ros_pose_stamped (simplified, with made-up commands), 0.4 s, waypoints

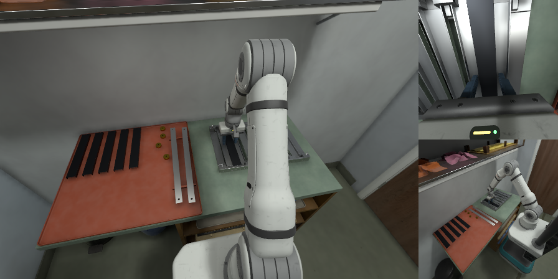R 593 -80 847, 6 0 -100, 2 100 0, 47. Base. Camera 2 135 1519, 67 -13 -73, -19 -98 0
pose: {position: {x: 0.5930, y: -0.0804, z: 0.8474}, orientation: {x: 0.012, y: 0.999, z: -0.002, w: 0.030}}
gripper: {position: 0.0468}
base: {forward: 0.0000, left: 0.0000, turn_left: 0.000}

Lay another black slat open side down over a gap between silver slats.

pose: {position: {x: 0.5996, y: -0.0533, z: 0.8871}, orientation: {x: 0.011, y: 0.999, z: -0.001, w: 0.031}}
gripper: {position: 0.0425}
base: {forward: 0.0001, left: 0.0000, turn_left: 0.000}
